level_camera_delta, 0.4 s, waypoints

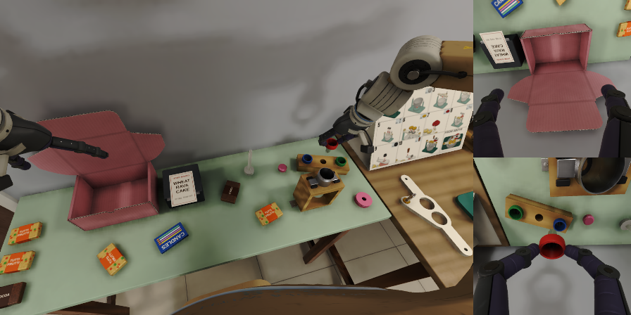R 287 498 439, -5 95 30, -99 0 -17, 30, tips 0 -24 145, 0 23 146. L -350 358 268, -6 94 33, -98 0 -19, 126, tips 0 75 146, 0 -74 147. Base. Camera 691, 0 80 61, 100 0 0

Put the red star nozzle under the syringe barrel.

R473463424499508500485t500516495i500478492 L500500500500500500500 B500500500
